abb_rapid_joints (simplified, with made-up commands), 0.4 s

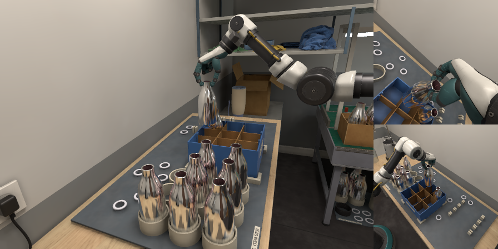R joints 77 32 54 22 -90 -13, 621 -531 1246, 10 -1 -99, 99 -13 11, 26, tips 15 25 124, 23 66 125, 7 68 125, -10 43 56, -22 41 51. Torso joints 405. Base. Camera 607 329 1409, 11 -93 -36, -99 -9 -5
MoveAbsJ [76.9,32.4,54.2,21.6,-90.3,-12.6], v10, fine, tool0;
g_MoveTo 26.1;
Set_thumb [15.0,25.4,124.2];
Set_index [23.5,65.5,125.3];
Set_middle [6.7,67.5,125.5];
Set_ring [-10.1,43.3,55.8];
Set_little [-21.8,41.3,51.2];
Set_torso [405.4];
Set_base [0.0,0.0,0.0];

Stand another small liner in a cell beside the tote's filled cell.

MoveAbsJ [76.2,35.0,52.8,23.9,-88.8,-14.6], v80, fine, tool0;
g_MoveTo 11.7;
Set_thumb [16.1,43.2,119.2];
Set_index [22.4,57.9,123.3];
Set_middle [6.3,57.7,122.2];
Set_ring [-10.3,43.6,55.5];
Set_little [-21.1,40.5,51.6];
Set_base [-0.2,-0.2,0.0];
